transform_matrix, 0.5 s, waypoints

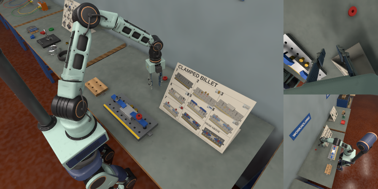R 524 -4 105, -1 -1 -100, 94 -34 -1, 48. Base. Camera -43 -572 869, 43 54 -73, 73 -68 -7
matrix: 0.344 0.939 -0.012 0.524 0.939 -0.344 -0.007 -0.004 -0.011 -0.009 -1.000 0.105; gripper: 0.048
base: 0.000 0.000 0.000

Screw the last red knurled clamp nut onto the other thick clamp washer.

matrix: -0.360 0.933 -0.005 0.631 0.933 0.360 -0.002 0.041 0.000 -0.005 -1.000 0.083
